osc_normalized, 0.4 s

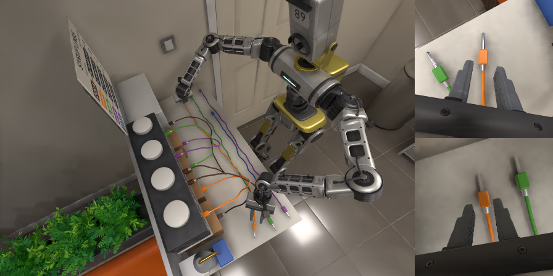R 488 -457 897, -3 -50 -87, -100 7 0, 27. L 505 361 909, 35 36 -86, 72 -70 0, 30. Base. Camera 660 432 1821, -16 -50 -85, -88 47 -12

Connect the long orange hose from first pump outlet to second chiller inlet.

[-0.003, -0.065, -0.144, 0.000, 0.000, 0.000, 0.51, 0.074, 0.090, -0.196, -0.009, -0.004, -0.117, 0.46, 0.000, 0.000, 0.000]
